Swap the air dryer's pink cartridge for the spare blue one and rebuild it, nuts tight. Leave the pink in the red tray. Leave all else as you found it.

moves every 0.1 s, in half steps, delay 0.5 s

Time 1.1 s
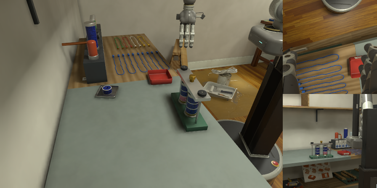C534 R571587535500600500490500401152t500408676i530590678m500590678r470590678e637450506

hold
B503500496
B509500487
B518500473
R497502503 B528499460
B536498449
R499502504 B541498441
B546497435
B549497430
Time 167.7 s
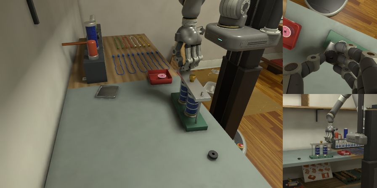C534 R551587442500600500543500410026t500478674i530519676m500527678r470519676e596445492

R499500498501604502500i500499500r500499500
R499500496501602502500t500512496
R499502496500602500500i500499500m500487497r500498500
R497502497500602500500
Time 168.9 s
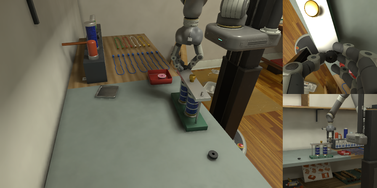C534 R553587441500600500406500535025t500478675i530515676m500526679r470514676e603445484

R495502503500608500500t500511496r500501500
R495502503500608500500
R497502503502608499500t500510496
R497502505500608500500
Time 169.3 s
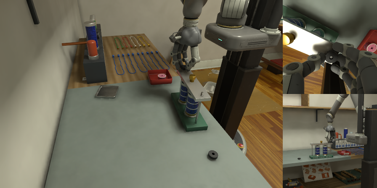C534 R552587440500600500460500591025t500478675i530515676m500527679r470514676e606445481

R497502505500608500500
R499502504500598500500
R499502504500558500500
Rt500512496i500499500m500486496r500499500
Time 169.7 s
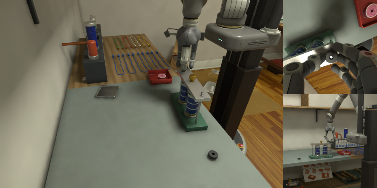C534 R552587440500600500540500592025t500478675i530515676m500527679r470515676e609446477

hold
hold
Rt500508497m500490497e508504492
R503502503502496499500t500502499m500497499
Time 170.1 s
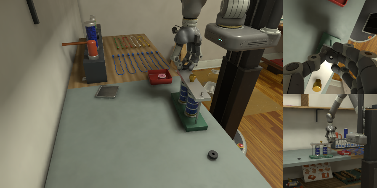C534 R551587440500600500592500540025t500478675i530515676m500527679r470515676e612447473

R503502503502486499500t500499500i500501500m500501500r500501500e508504492
R501502504500470500500t500498500i500503500m500502500r500503500
R502502501500438500500t500497500i500505500m500504500r500505500
R502500499500406500500t500496500i500507501m500505500r500507501
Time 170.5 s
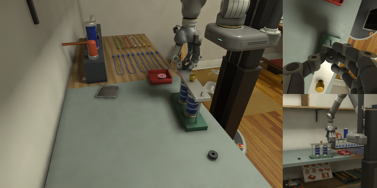C534 R551587440500600499593500537025t500478675i530514676m500527679r470514676e613447473

R502500499500392500500t500491500i500513501m500505499r500512501
R502500499500390500500t500490500i500512501m500501499r500511501
R500500500500392500500t500494500i500509501r500508501
R500500500500392500500t500498500m500499500r500504501
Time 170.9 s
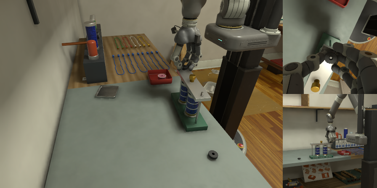C534 R551587441500600500585500553029t500476675i530515676m500528679r470516676e614448472

R500498500500394500500i500502501r500502501
R500498500499396498500
R501500502499396498500
R501500502500396500500r500501500
